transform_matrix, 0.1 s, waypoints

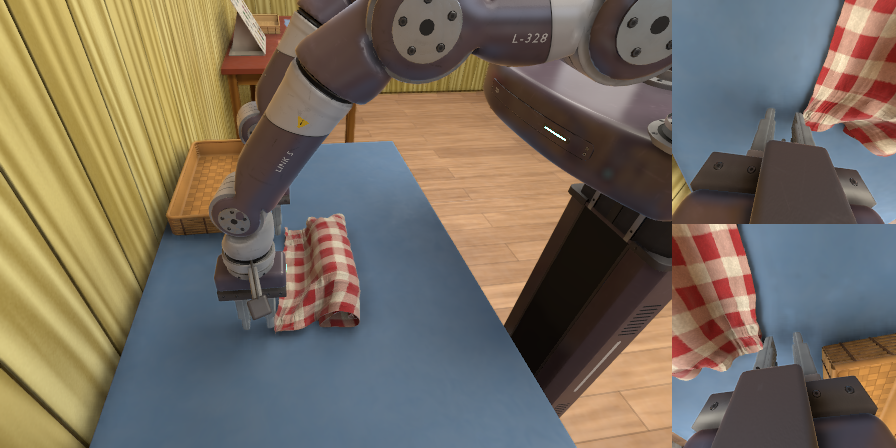R 551 -119 33, 1 0 -100, 100 1 1, 26. L 561 104 29, 2 0 -100, -100 -1 -2, 26. Base. Camera 491 468 509, -11 -77 -63, -99 12 3
right matrix: -0.006 1.000 0.007 0.551 1.000 0.006 0.000 -0.119 0.000 0.007 -1.000 0.033; gripper: 0.026
left matrix: 0.007 -1.000 0.021 0.561 -1.000 -0.007 0.002 0.104 -0.001 -0.021 -1.000 0.029; gripper: 0.026
base: 0.000 0.000 0.000

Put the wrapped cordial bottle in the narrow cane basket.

right matrix: -0.001 1.000 0.008 0.545 1.000 0.001 0.003 -0.115 0.003 0.009 -1.000 0.072
left matrix: 0.009 -1.000 0.022 0.562 -1.000 -0.009 0.003 0.110 -0.003 -0.022 -1.000 0.073
base: 0.001 0.001 0.000
